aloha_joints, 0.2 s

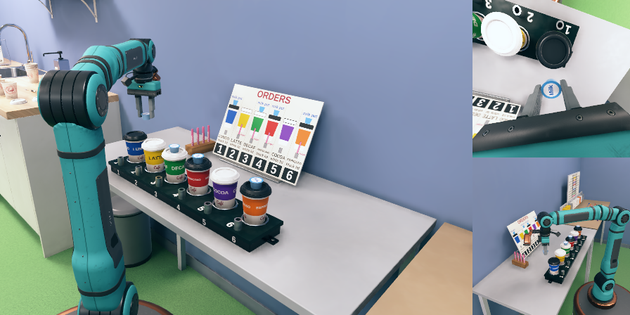R joints -66 -7 98 0 89 14, 277 475 202, 1 0 -100, -79 61 0, 36. Base. Camera 60 -871 572, 37 85 -37, 92 -39 2
[-1.147, -0.127, 1.705, -0.006, 1.557, 0.237, 0.33, 0.000, 0.000, 0.000]

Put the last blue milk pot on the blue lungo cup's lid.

[-1.202, -0.199, 1.790, 0.000, 1.549, 0.453, 0.29, 0.000, 0.000, 0.000]
